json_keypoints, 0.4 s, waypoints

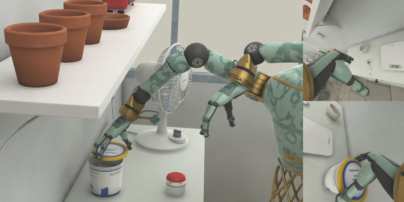R 450 -415 935, 0 -12 -99, 100 0 0, 81, tips 13 -20 98, 18 97 100, 4 100 100. L 400 -40 1132, 0 0 -100, -100 0 0, 81, tips 13 10 103, 18 -89 104, 3 -89 105. Camera 1239 725 1566, -60 -73 -31, -78 62 3
{"right": {"points": [450.0, -400.5, 1054.3, 399.3, -415.0, 935.3, 499.9, -415.4, 935.0], "thumb": [13.3, -20.3, 97.8], "index": [18.3, 96.6, 100.5], "middle": [3.7, 100.0, 100.0]}, "left": {"points": [399.9, -40.2, 1251.9, 349.5, -40.1, 1131.9, 450.1, -39.9, 1131.8], "thumb": [12.7, 10.3, 103.3], "index": [17.8, -89.0, 104.3], "middle": [3.5, -89.5, 105.3]}}

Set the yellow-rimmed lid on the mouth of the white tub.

{"right": {"points": [465.1, -401.9, 1048.2, 415.2, -416.3, 928.8, 515.8, -416.7, 929.3], "thumb": [12.1, -18.5, 98.3], "index": [17.8, 89.9, 102.5], "middle": [4.1, 94.9, 101.3]}, "left": {"points": [399.2, -40.4, 1252.1, 348.9, -40.3, 1132.1, 449.5, -40.2, 1132.1]}}
